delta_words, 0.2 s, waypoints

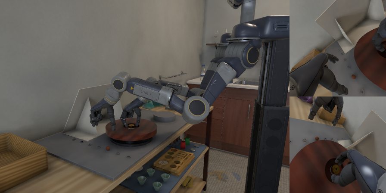R -66 366 1056, 1 100 0, -100 1 -9, 38, tips 15 20 124, 24 73 125, 7 73 125, -10 40 66, -21 38 59. L -178 318 894, 0 100 0, 85 0 -53, 92, tips 15 7 124, 24 -101 126, 6 -101 125, -10 -40 66, -22 -39 60. Base. Camera 455, 0 20 98, 100 -1 0

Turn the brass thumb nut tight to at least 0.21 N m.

R left 1 ccw 26 open 1t500500500i500500500m500499500r500500500l500500500 L left 1 tipaway 0 open 1t500500500i500500500m500500500r500499500l501500499 B500499500
